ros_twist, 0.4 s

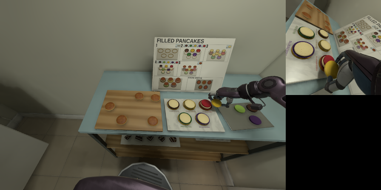R 529 -257 57, 0 0 -100, 41 91 0, 27, tips 13 13 91, 13 67 91, 5 38 53, -8 36 47, -18 35 43. Base. Camera 124 18 506, 61 18 -77, 28 -96 0

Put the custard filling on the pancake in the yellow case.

twist: {linear: {x: -0.029, y: 0.208, z: -0.005}, angular: {x: 0.00, y: 0.00, z: 0.00}}
gripper: {position: 0.012}
thumb: {thumb_x: 0.000, thumb_y: 0.000, thumb_z: 0.000}
index: {index_x: 0.000, index_y: 0.000, index_z: 0.000}
middle: {middle_x: 0.000, middle_y: 0.000, middle_z: 0.000}
ring: {ring_x: 0.000, ring_y: 0.000, ring_z: 0.000}
little: {little_x: 0.000, little_y: 0.000, little_z: 0.000}
cmd_vel: {linear: {x: 0.000, y: 0.000}, angular: {z: 0.000}}
